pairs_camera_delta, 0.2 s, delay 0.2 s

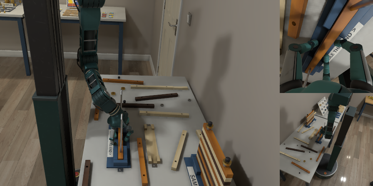R -101 219 1278, -2 87 50, -100 2 -7, 51, tips 0 -35 153, 29 17 152, -28 16 152. Base. Camera 864, 6 -86 -50

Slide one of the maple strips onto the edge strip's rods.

position x=+6 y=-33 z=-18 rotation rx=+0.0 ry=-0.4 rz=-0.3 grip=-1 thumb thumb_x=+0 thumb_y=+1 thumb_z=+0 index index_x=+0 index_y=+0 index_z=+0 middle middle_x=-1 middle_y=+1 middle_z=+0 | base forward=+0 left=+0 turn_left=+0.0
